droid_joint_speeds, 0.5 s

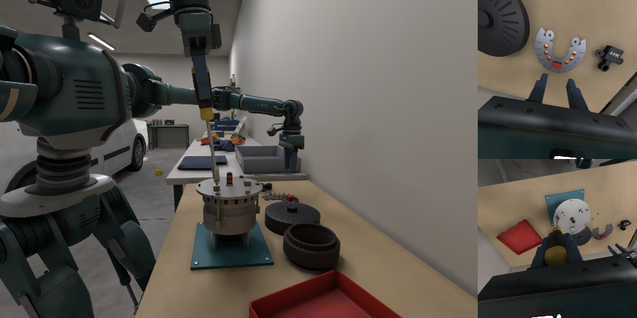R joints 106 32 -77 104 -75 99 -129, 416 -80 366, 9 12 -99, -42 90 7, 29. L joints 86 43 -95 64 -89 82 -132, 574 339 133, 0 0 -100, -46 89 0, 38. Torso joints 403. Base. Camera 595 -518 327, -24 95 -19, 97 24 0

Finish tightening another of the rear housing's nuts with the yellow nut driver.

[-0.12, 0.03, 0.03, 0.08, -0.10, -0.03, -0.68, 1.00, 0.00, 0.00, 0.00, 0.00, 0.00, 0.00, 0.00, 0.66, 0.001, 0.000, 0.000, 0.000]
